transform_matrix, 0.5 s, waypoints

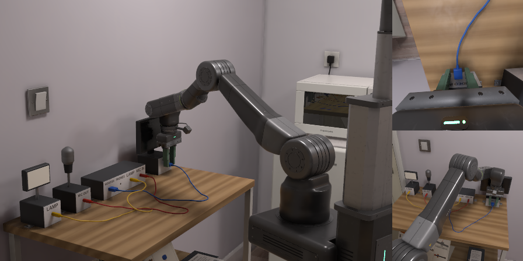R 779 -24 45, 0 0 -100, -38 92 0, 33. Base. Camera -969 1213 667, 77 -60 -22, -61 -79 1
matrix: -0.923 -0.384 -0.001 0.779 -0.384 0.923 -0.002 -0.024 0.001 -0.001 -1.000 0.045; gripper: 0.033
base: 0.000 0.000 0.000

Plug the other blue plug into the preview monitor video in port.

matrix: -0.923 -0.384 -0.002 0.770 -0.384 0.923 -0.002 -0.023 0.003 -0.001 -1.000 0.064
